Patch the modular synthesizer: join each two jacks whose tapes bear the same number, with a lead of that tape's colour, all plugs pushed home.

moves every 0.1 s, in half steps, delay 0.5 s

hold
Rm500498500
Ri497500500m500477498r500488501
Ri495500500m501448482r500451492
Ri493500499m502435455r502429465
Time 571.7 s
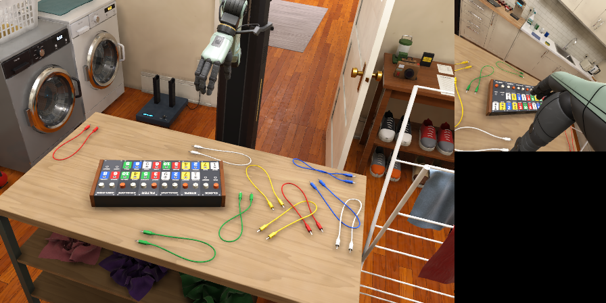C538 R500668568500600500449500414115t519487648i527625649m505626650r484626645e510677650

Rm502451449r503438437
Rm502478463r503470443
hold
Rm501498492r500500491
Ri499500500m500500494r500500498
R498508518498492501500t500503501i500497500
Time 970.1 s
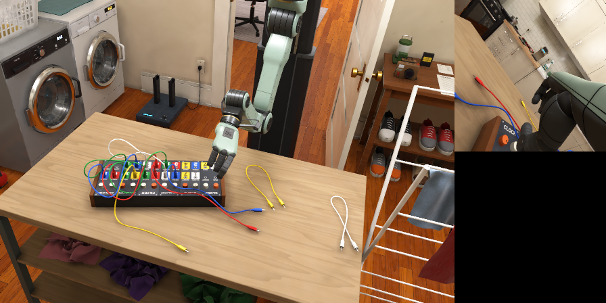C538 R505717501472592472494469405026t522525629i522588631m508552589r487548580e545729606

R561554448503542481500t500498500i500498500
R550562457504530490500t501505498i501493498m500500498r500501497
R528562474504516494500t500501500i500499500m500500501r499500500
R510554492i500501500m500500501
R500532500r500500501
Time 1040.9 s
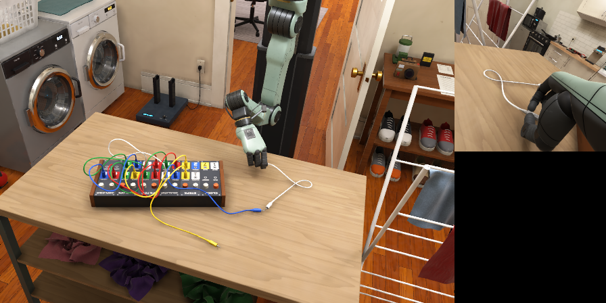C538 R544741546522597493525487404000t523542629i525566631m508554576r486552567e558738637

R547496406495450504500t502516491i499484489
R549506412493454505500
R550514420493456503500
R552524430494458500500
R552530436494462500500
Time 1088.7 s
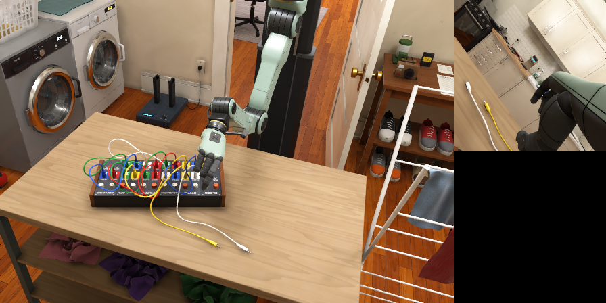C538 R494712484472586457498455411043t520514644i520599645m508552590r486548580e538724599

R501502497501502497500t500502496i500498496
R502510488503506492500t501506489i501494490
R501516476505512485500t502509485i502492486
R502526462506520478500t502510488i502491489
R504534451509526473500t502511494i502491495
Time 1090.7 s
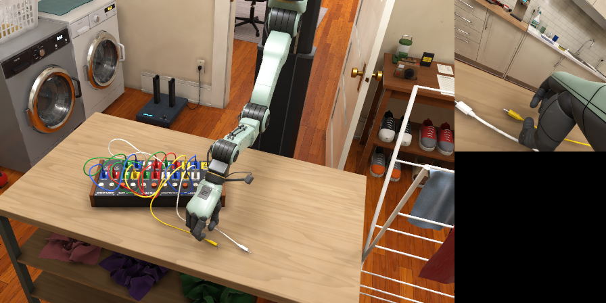C538 R497742460501599485447488416012t522534628i523578630m507552589r487548580e537707575

R512524491
R507518497
R504514499
R502508499
R500506500
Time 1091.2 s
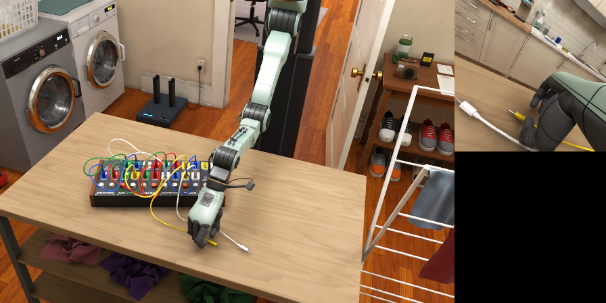C538 R498747456501599485450488414012t522534629i523579630m508552590r487548580e537705573

hold
Rt500499501
hold
hold
Rt500502501i500497500
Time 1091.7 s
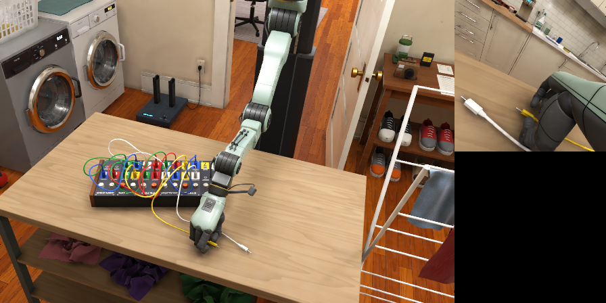C538 R500750455501599485450487414012t522534628i523579630m508552590r487548580e538705573

Rt500505500i500495500
hold
Rt500503500i501495500
Ri501495500
Rt500501501i501495500
Rt500501501i500495500
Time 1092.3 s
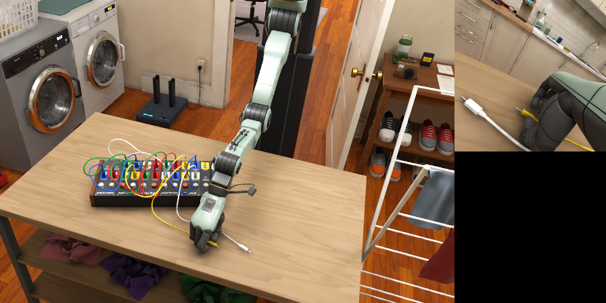C538 R500750455501599485450487414012t522534628i523578630m508552590r487548580e538705573

Rt500502501i500495500
Rt500503500i500495500
Rt500499500i500498500
Rt501505498i501495497m500500498r500500498
R500506500t501512495i502489494m500499496r500500496
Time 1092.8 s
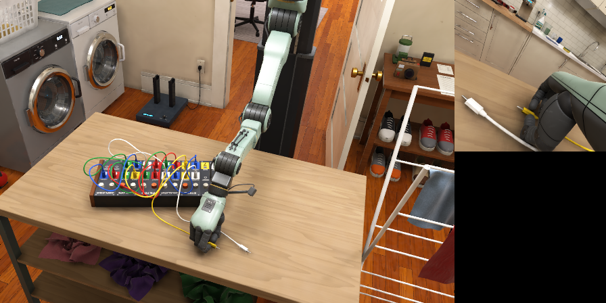C538 R500751455501599485450487414003t522539628i525570631m508552590r487548580e538705573

Rt502518492i503484490
Rm500500496r500500496
Rm500500496r500500497
R500506500m500500496r500500497
Rm500500496r500500497
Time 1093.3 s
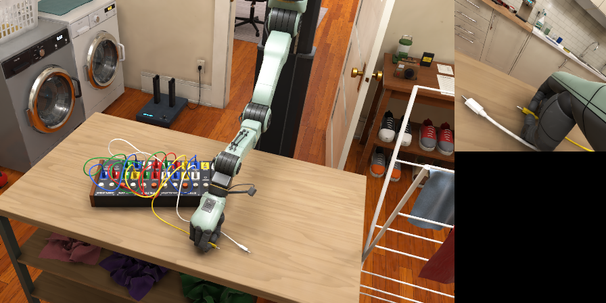C538 R500751455501599485450487414000t522540628i525566631m508552590r487548580e538705573

hold
Rm500500496r500501497
hold
Rm500500497r500501497
hold
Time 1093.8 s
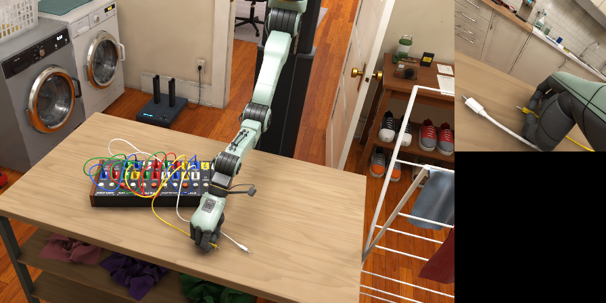C538 R500751455501599484450487414000t522543628i526566631m508552583r487548574e538705573

Rm500501498r500501498
hold
hold
Rm500501499r500502499
hold
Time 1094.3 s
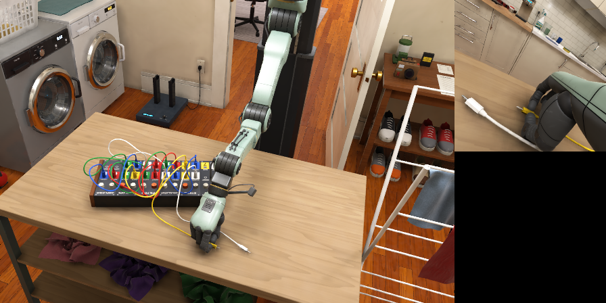C538 R500751455501599484450487414000t522543628i526566631m508552578r487549570e538705573

R500492500
R500472500
R498444501500496500500
R497418503505486502500
R495408509510474504500
R491424514516462502500
R485444523522454502500
R485458532522450500500
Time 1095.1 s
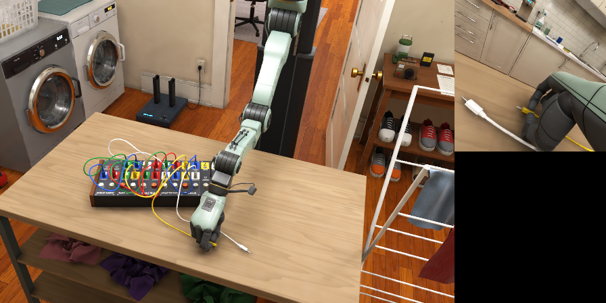C538 R500750455501599485450487414000t522543628i526566631m508554576r487552567e538705573

R487464537517448500500
R488470546513448499500
R487472555507446502500
R486478563501446504500
R489482571494448507500
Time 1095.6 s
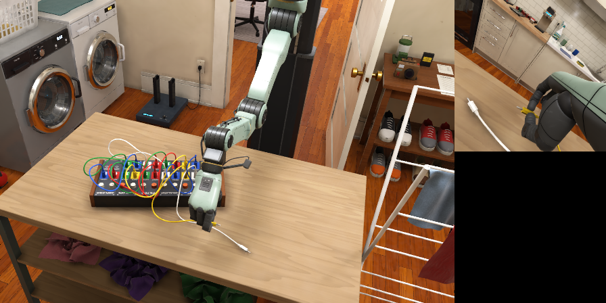C538 R498728459500600496475496403000t522543628i526566631m508554575r487552567e532696568

R491484581488450509500
R490486590485452512500
R493490595482458516500
R495494601481462518500
R495498607482468520500
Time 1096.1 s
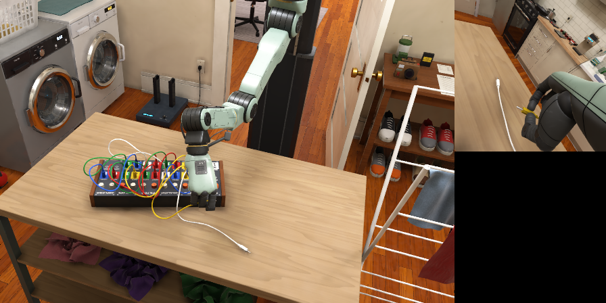C538 R494720472497600504525505403000t522543628i526566631m508554575r487552567e522692569

R497500611484474519500
R499502617484480519500
R500504618485486521500
R500520597482492524500
R502534566476496527500
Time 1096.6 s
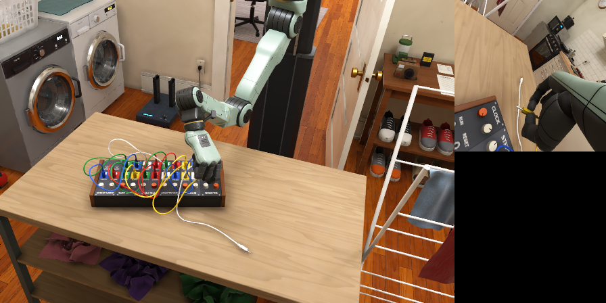C538 R492716496484597484562497422000t522543628i526566631m508554575r487552567e520707584

R504542542472498526500
R501544525472500526500
R501538514475500523500
R501528508481500518500
R500518504489502511500
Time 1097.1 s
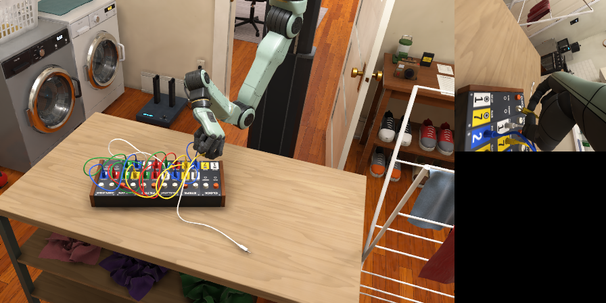C538 R490717524468587463575499433000t522543628i526566631m508554575r487552567e526724607

R498510501495502504500
hold
hold
hold
hold
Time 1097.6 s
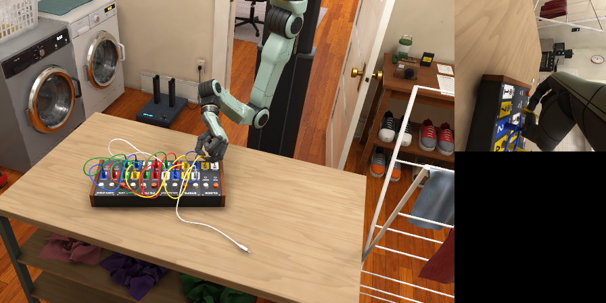C538 R490725531451566444575500434000t522543628i527566631m508554575r487552567e544735627

hold
hold
hold
hold
hold
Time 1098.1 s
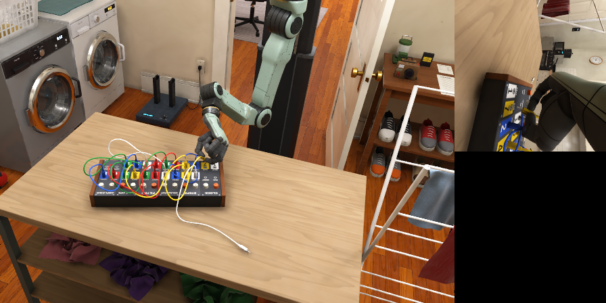C538 R490726531449564443575500434000t522543628i527566631m508554575r487552567e545736629

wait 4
Rt504523487i503478485
Rt504524486i503476484
Ri504476483
R500498500t505525485i505475482
hold
hold
hold
